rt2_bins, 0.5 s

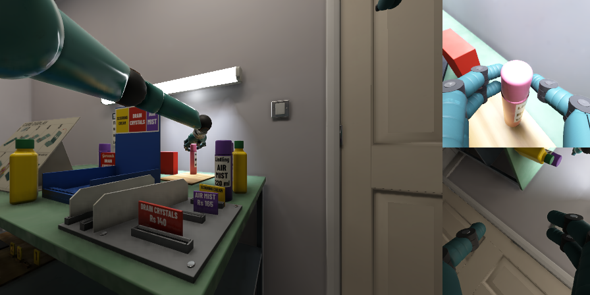R 447 -18 313, 59 59 -55, 0 68 74, 73, tips 0 -46 146, 12 44 146, -12 45 147. L 683 699 153, 42 80 -43, 89 -46 1, 29, tips 0 24 146, 12 -21 147, -12 -24 147. Base. Head 40 0. Camera 165 58 153, 76 65 0, 65 -76 0

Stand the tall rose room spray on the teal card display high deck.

0 128 128 128 128 128 128 108 128 128 128 128 128 128 128 128 128 128 128 128 128 128 128 232 128 116 121 128 137 124 128 137 125 128 128 128 128 128
